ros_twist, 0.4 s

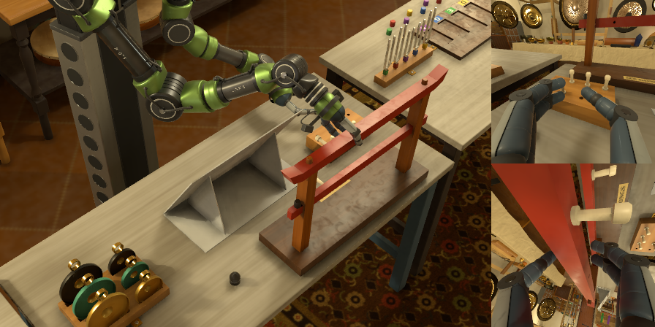R 704 3 367, 46 28 -84, -86 39 -34, 52, tips 0 -35 145, 12 34 146, -12 34 146. L 452 324 105, 98 14 -11, 13 -99 -10, 24, tips 0 21 145, 12 -20 146, -12 -20 147. Base. Camera 1161 -1202 1587, -37 58 -72, 84 54 1

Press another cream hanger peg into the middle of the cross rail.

right_twist: {linear: {x: 0.000, y: 0.000, z: 0.000}, angular: {x: 0.00, y: 0.00, z: 0.00}}
right_gripper: {position: 0.052}
right_thumb: {thumb_x: 0.000, thumb_y: 0.000, thumb_z: 0.000}
right_index: {index_x: 0.000, index_y: 0.000, index_z: 0.000}
right_middle: {middle_x: 0.000, middle_y: 0.000, middle_z: 0.000}
left_twist: {linear: {x: 0.047, y: 0.030, z: -0.026}, angular: {x: -0.13, y: 0.10, z: 0.17}}
left_gripper: {position: 0.024}
left_thumb: {thumb_x: 0.000, thumb_y: 0.000, thumb_z: 0.000}
left_index: {index_x: 0.000, index_y: 0.000, index_z: 0.000}
left_middle: {middle_x: 0.000, middle_y: 0.000, middle_z: 0.000}
cmd_vel: {linear: {x: 0.000, y: 0.000}, angular: {z: 0.000}}
